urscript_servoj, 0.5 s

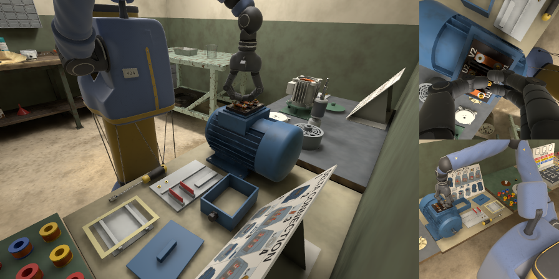R joints 134 2 -117 101 -56 39 -21, 660 170 265, -1 0 -100, -86 -51 0, 0, tips 0 -13 158, 15 6 158, -15 12 161. Torso joints 506. Camera 1155 -418 534, -65 57 -51, 65 76 2
servoj([2.3466, 0.0335, -2.0419, 1.7583, -0.9859, 0.6838, -0.3622])
rq_move(255)
set_thumb([0.000, -0.013, 0.158])
set_index([0.015, 0.006, 0.158])
set_middle([-0.015, 0.012, 0.161])
set_torso([0.506])

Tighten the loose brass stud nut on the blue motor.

servoj([2.2735, 0.0641, -1.9337, 1.7647, -1.1242, 0.6266, 0.5702])
set_thumb([0.000, -0.007, 0.156])
set_middle([-0.015, 0.005, 0.157])
